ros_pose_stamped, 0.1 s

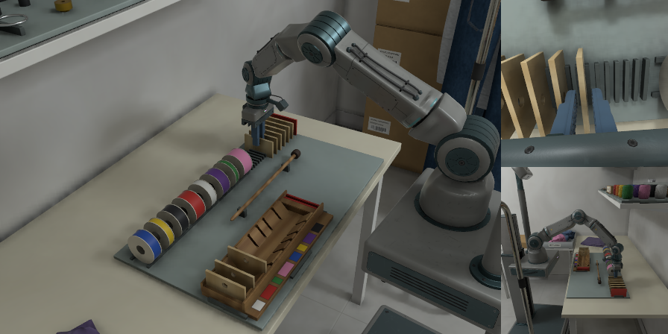R 669 -77 63, 0 1 -100, -10 100 1, 17. Base. Camera -146 1001 897, 51 -65 -57, -79 -61 -2
pose: {position: {x: 0.6690, y: -0.0770, z: 0.0630}, orientation: {x: 0.050, y: -0.999, z: -0.003, w: 0.002}}
gripper: {position: 0.0172}
base: {forward: 0.0000, left: 0.0000, turn_left: 0.000}

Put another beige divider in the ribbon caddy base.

pose: {position: {x: 0.6684, y: -0.0767, z: 0.0630}, orientation: {x: 0.050, y: -0.999, z: -0.001, w: 0.002}}
